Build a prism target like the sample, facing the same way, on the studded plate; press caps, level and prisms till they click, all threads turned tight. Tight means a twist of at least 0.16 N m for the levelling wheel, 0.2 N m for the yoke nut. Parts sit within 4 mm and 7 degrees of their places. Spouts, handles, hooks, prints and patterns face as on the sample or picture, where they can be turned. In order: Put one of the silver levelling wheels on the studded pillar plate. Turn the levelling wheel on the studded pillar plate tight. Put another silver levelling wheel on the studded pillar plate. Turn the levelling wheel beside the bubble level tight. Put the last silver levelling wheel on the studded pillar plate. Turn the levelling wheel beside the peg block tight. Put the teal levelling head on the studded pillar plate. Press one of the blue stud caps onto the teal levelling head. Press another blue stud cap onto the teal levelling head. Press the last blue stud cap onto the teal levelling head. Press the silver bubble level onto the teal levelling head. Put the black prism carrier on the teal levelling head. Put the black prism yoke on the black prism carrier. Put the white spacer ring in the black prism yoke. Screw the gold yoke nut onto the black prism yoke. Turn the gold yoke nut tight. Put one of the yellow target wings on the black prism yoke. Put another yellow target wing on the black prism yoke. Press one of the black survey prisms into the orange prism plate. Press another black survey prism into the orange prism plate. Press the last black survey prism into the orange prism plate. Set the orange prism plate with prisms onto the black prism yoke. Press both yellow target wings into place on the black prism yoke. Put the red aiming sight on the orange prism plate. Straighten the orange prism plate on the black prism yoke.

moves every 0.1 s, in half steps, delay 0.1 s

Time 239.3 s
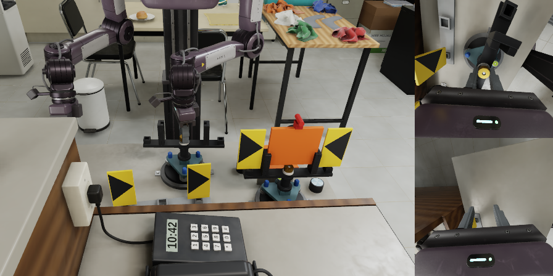C536 R402652446502594466495534594044e424596547 L487656463501600500483500599025e540599529

L501498504500604500500
L501498504500602500500
L501498504502602501500
L501498504502604500500
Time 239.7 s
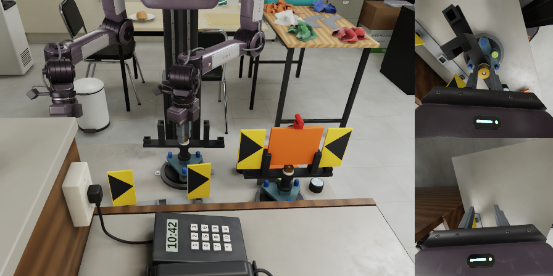C536 R402652446502594466495534594044e424596547 L487656463500600499559500581024e541599533

L501498504500604500500
L502498501500604500500
L502498501502604500500
L500498502502602500500
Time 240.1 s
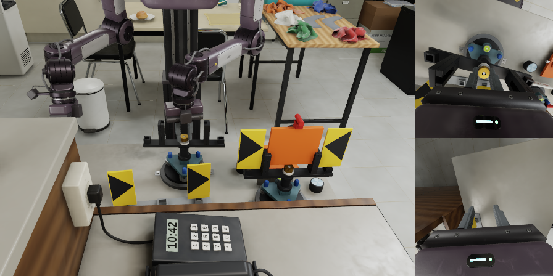C536 R402652446502594466495534594044e424596547 L487656463500600499599500512024e541599535

L501498504500602500500
L501498504500604502500
L501498504500604502500
L501500504500604500500
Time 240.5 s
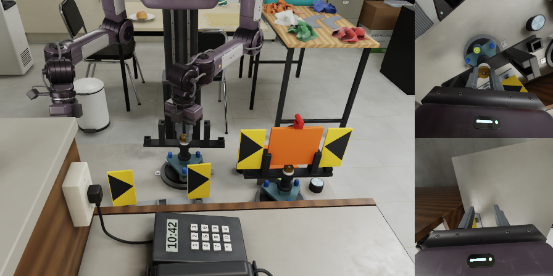C536 R402652446502594466495534594044e424596547 L487656463500600500578500437024e540599536

L500500502502604500500
L500500502502604500500
L501500504502604501500
L501500504502602501500
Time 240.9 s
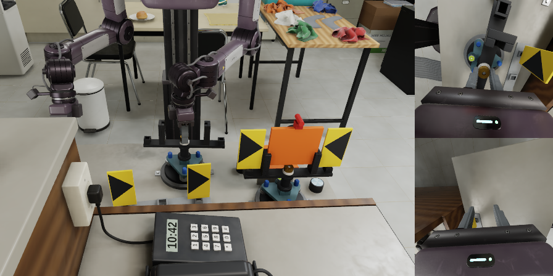C536 R402652446502594466495535594044e424596547 L487656463500600499509499400024e538599534

L501500504500602500500
L503498503500604500500
L503498503502604500500
L503500503502604500500
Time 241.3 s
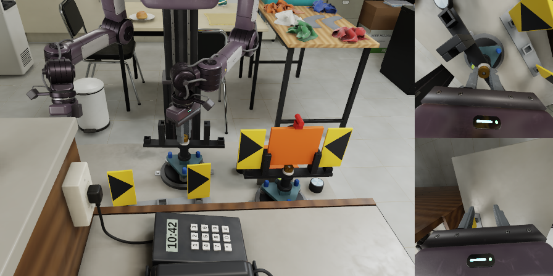C536 R402652446502594466495534594044e424596547 L487656463500600500434499425024e535599532

L502500501500604500500
L502498501500602500500e492500494
L502498501500602500500e499500502
L501500504500604500500e502500501
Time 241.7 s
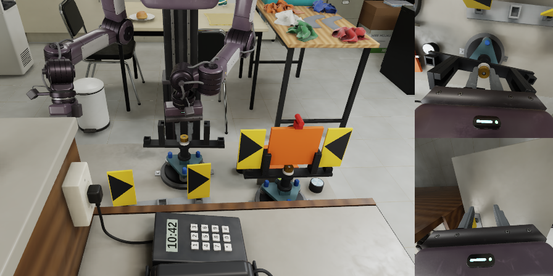C536 R402652446502594466495534594044e424596547 L487657463500600500400500495024e532599529

L501500504500604500500e500500498
L501498504500604502500e498500499
L500500502500606502500e495498497
L500500502500604500500e492498494
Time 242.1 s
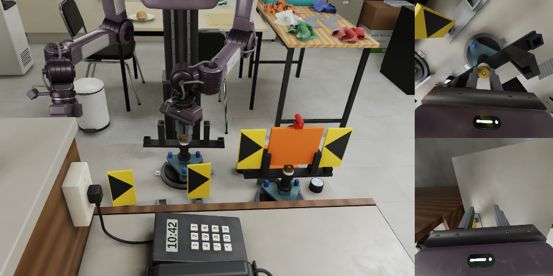C536 R402652446502594466495534594044e424596547 L487657463500600500427500568024e533599529

L501500504500596500500
L501500504502560501500
L500500502502520501500
L501498504
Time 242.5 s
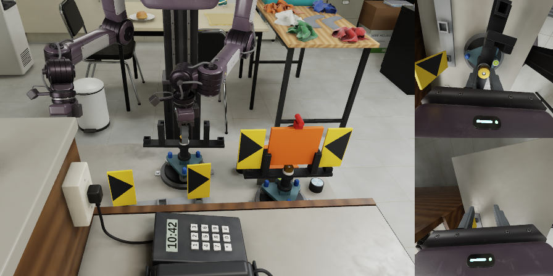C536 R402652446502594466495534594044e424596547 L487657463500600500484500599024e531599527

hold
hold
L501500504502500500513
hold
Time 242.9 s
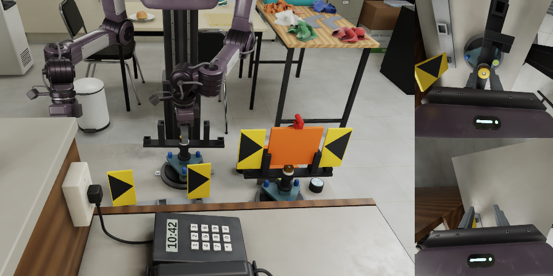C536 R402652446502594466495534594044e424596547 L487657463500600500485500599024e531599527

hold
hold
hold
L502498501
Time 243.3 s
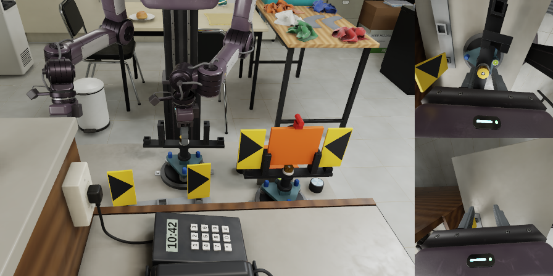C536 R402652446502594466495535594044e424596547 L487657463500600500486500599037e531599527

L502498500500494500500
L502498500500474500500
L502498501500450500500
L503500503500426500500
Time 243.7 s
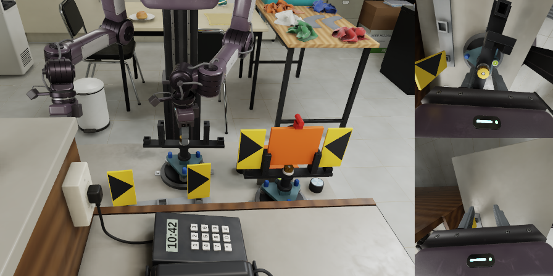C536 R402652446502594466495534594044e424596547 L486657463500600500477500597037e530599528

L503500503498406500500e525502519
L500498502498398500500
L502498501500396500500
L500500502500396500500
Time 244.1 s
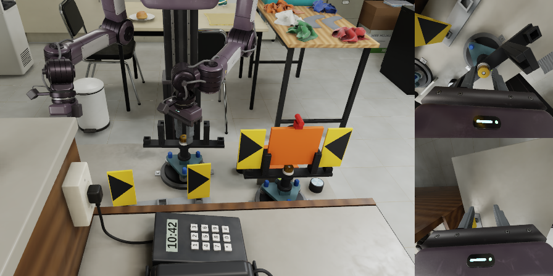C536 R402652446502594466495535594044e424596547 L487657463500600500421500561037e534599532

L500500502500396498500
L502498501500398498500
L502498501498398500500
L502500501498396500500
